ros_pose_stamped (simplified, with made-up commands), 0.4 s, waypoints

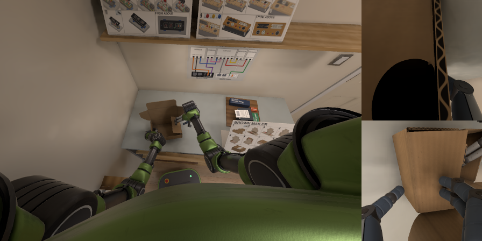R 517 -86 105, 6 52 -85, -1 85 52, 57, tips 0 -38 146, 12 36 146, -12 37 147. L 530 151 25, 67 0 -74, 4 100 3, 4, tips 0 9 143, 12 -12 145, -12 -11 146. Base. Camera 94 -12 965, 46 -8 -88, -18 -98 0
right_pose: {position: {x: 0.5170, y: -0.0862, z: 0.1048}, orientation: {x: 0.004, y: 0.962, z: 0.271, w: 0.030}}
right_gripper: {position: 0.0572}
right_thumb: {thumb_x: 0.0000, thumb_y: -0.0381, thumb_z: 0.1456}
right_index: {index_x: 0.0115, index_y: 0.0359, index_z: 0.1465}
right_middle: {middle_x: -0.0115, middle_y: 0.0365, middle_z: 0.1466}
left_pose: {position: {x: 0.5303, y: 0.1512, z: 0.0254}, orientation: {x: 0.021, y: 0.933, z: 0.006, w: 0.359}}
left_gripper: {position: 0.0035}
left_thumb: {thumb_x: 0.0000, thumb_y: 0.0092, thumb_z: 0.1431}
left_index: {index_x: 0.0115, index_y: -0.0117, index_z: 0.1453}
left_middle: {middle_x: -0.0115, middle_y: -0.0111, middle_z: 0.1460}
base: {forward: 0.0000, left: 0.0000, turn_left: 0.000}

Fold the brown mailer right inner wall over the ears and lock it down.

right_pose: {position: {x: 0.5201, y: -0.0730, z: 0.0833}, orientation: {x: 0.055, y: 0.981, z: 0.151, w: 0.113}}
right_gripper: {position: 0.0272}
right_thumb: {thumb_x: 0.0000, thumb_y: -0.0178, thumb_z: 0.1417}
right_index: {index_x: 0.0115, index_y: 0.0209, index_z: 0.1443}
right_middle: {middle_x: -0.0115, middle_y: 0.0212, middle_z: 0.1446}
left_pose: {position: {x: 0.5299, y: 0.1516, z: 0.0197}, orientation: {x: 0.020, y: 0.935, z: 0.002, w: 0.354}}
left_gripper: {position: 0.0000}
left_thumb: {thumb_x: 0.0000, thumb_y: 0.0042, thumb_z: 0.1411}
left_index: {index_x: 0.0115, index_y: -0.0077, index_z: 0.1443}
left_middle: {middle_x: -0.0115, middle_y: -0.0072, middle_z: 0.1450}
base: {forward: 0.0000, left: 0.0001, turn_left: 0.000}
